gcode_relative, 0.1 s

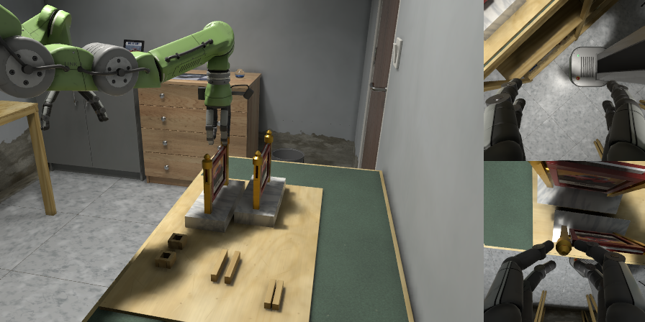R 619 -92 180, 0 0 -100, -63 -78 0, 30, tips 19 -23 147, 18 23 147, -18 23 146, -18 -22 147. L 307 129 222, -1 -30 -95, -100 2 0, 126, tips 18 74 147, 18 -74 147, -18 -74 147, -18 74 147. Base. Camera 58 -990 549, 54 75 -38, 82 -58 1

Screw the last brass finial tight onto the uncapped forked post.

T1 G91 G1 X-0.6 Y-1.9 Z0.5 A-0.1 B-0.1 C7.3 S21.8
T1 M100 (thumb) 0.0 2.0 0.0
T1 M100 (index) 0.0 -2.0 0.0
T1 M100 (middle) 0.0 -3.0 0.0
T1 M100 (ring) 0.0 2.0 0.0
